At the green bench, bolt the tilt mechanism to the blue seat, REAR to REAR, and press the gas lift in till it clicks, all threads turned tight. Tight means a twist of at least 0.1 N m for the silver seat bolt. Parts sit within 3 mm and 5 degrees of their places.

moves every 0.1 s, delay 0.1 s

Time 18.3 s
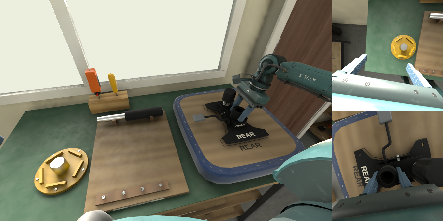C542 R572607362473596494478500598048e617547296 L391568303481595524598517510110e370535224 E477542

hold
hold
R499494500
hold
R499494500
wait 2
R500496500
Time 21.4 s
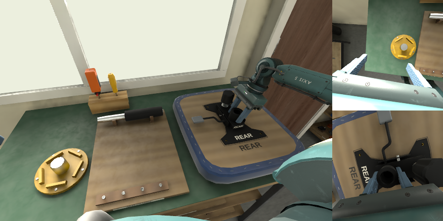C542 R571610363473596494479500598053e616549298 L391568303481595524598517511110e371535224 E477542

hold
hold
hold
hold
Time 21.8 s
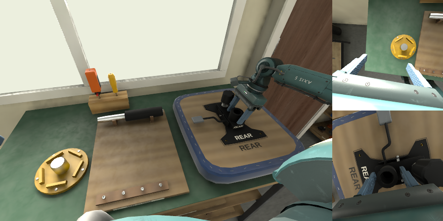C542 R571610363473596494479500598066e616549298 L391569303481595524598517511110e371535224 E477542

hold
hold
R500501500
R501502501
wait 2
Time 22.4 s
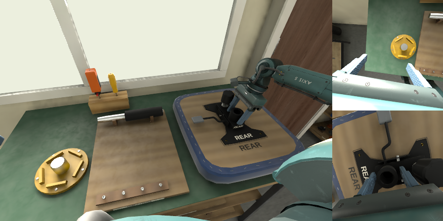C542 R571610363473596494478500598066e616549298 L391569303481595524598517511110e371535224 E477542

hold
R500495500
R500490500
R500481500
R500474499
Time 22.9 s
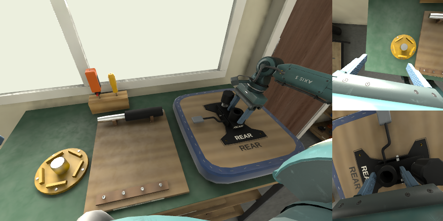C542 R571608363473596494478500598066e616548298 L391569303481595524598517511110e371535224 E477542

R499468499
R497468498499501500500
R491474494499505499500
R484484488499508499460
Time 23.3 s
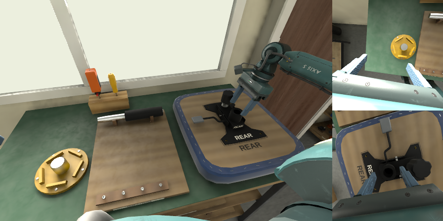C542 R571595363473596494480500598066e617546297 L391569303481595524598517511110e371535224 E477542

R475496482499512498460
R468505478498516498460
R465511475498518497468
R464512474498518497500
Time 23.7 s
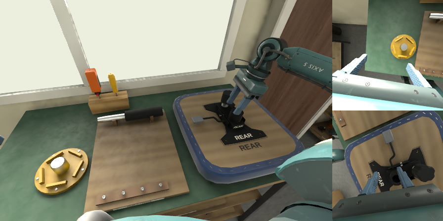C542 R561593356475597497496502600047e618545296 L391569303481595524598517511110e371535224 E477542

R464512474498518498500
R464513475498519498500
R463513474498519498500
R463512474498519497500
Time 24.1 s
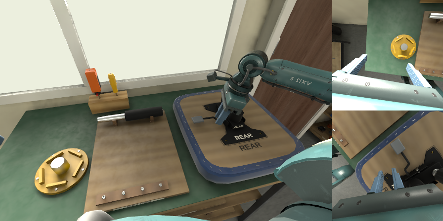C542 R544599344480598501526504597024e615549299 L391568303481595524598517511110e371535224 E477542

R463512474498519497500
R463512475498519497500
R463513474498519498500e475520520
R463513474498519498500
